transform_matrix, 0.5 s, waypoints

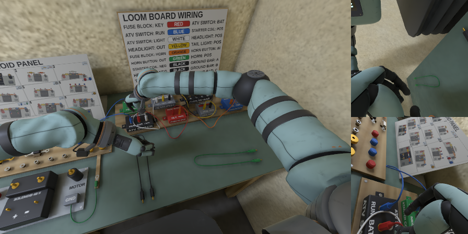R 568 13 108, 8 -7 -99, 65 76 0, 13, tips 13 22 104, 13 57 105, 5 37 63. L 362 -11 165, 46 -54 -71, 76 65 0, 12, tips 14 -22 91, 14 -57 91, 6 -37 62. Base. Head -16 43. Camera 120 -22 545, 64 -20 -74, -27 -96 3
right matrix: -0.757 0.648 0.082 0.568 0.645 0.761 -0.066 0.013 -0.105 0.004 -0.994 0.108; gripper: 0.013; thumb: 0.013 0.022 0.104; index: 0.013 0.057 0.105; middle: 0.005 0.037 0.063
left matrix: -0.460 0.762 0.456 0.362 0.538 0.647 -0.540 -0.011 -0.707 -0.003 -0.707 0.165; gripper: 0.012; thumb: 0.014 -0.022 0.091; index: 0.014 -0.057 0.091; middle: 0.006 -0.037 0.062
base: 0.000 0.000 0.000
head: -0.279 0.751

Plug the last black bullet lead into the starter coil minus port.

right matrix: -0.758 0.648 0.077 0.568 0.644 0.762 -0.063 0.012 -0.099 0.001 -0.995 0.123; thumb: 0.013 0.021 0.104; index: 0.012 0.058 0.105; middle: 0.005 0.037 0.062
left matrix: -0.460 0.762 0.456 0.362 0.539 0.647 -0.539 -0.011 -0.706 -0.002 -0.708 0.165; gripper: 0.014; thumb: 0.014 -0.019 0.095; index: 0.013 -0.061 0.097
base: 0.000 0.000 -0.001
head: -0.282 0.751
